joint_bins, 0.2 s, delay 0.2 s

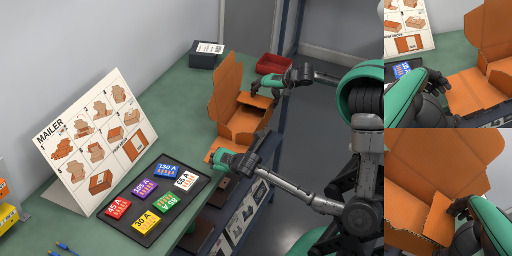R joints 11 13 -38 111 -14 -71 34, 467 -39 956, 23 -6 -97, 97 14 22, 75, tips 15 2 124, 21 91 126, 4 93 126, -12 92 122, -28 93 108. L joints -25 22 19 116 58 -52 6, 381 286 928, 15 -54 -83, -98 -17 -7, 51, tips 15 -14 124, 21 -80 125, 4 -80 125, -13 -80 122, -28 -83 109. Torso joints 393. Base. Camera -252 1230 2043, 49 -58 -65, -77 -64 -1

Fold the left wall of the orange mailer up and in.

128 128 128 128 127 128 128 191 128 128 128 128 128 128 128 127 128 128 128 128 128 128 128 132 115 130 90 193 122 81 137 128 128 128 128 128 128 128 128 128 128 128 128 128 128 128 129 128 128 128
